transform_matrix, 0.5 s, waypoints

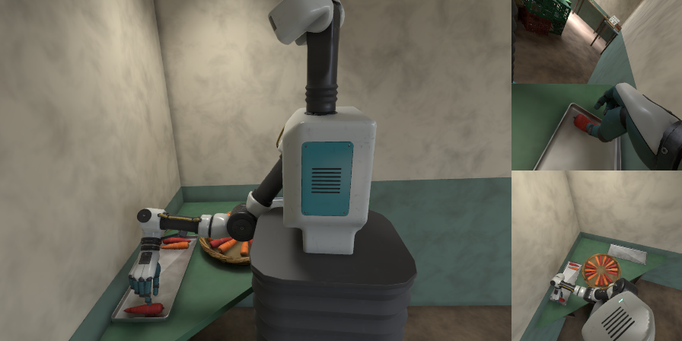R 484 -24 70, -2 17 -98, -11 98 18, 19, tips 15 23 124, 15 71 125, 7 43 74, -9 40 66, -21 39 60. Base. Camera 45 610 717, 14 -93 -34, -99 -13 -5
matrix: -0.994 -0.105 -0.025 0.484 -0.108 0.979 0.175 -0.024 0.006 0.177 -0.984 0.070; gripper: 0.019; thumb: 0.015 0.023 0.124; index: 0.015 0.071 0.125; middle: 0.007 0.043 0.074; ring: -0.009 0.040 0.066; little: -0.021 0.039 0.060
base: 0.000 0.000 0.000

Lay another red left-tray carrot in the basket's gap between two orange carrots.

matrix: -0.995 -0.102 -0.022 0.482 -0.105 0.979 0.174 -0.027 0.004 0.176 -0.984 0.030; thumb: 0.016 0.024 0.124; ring: -0.009 0.040 0.065
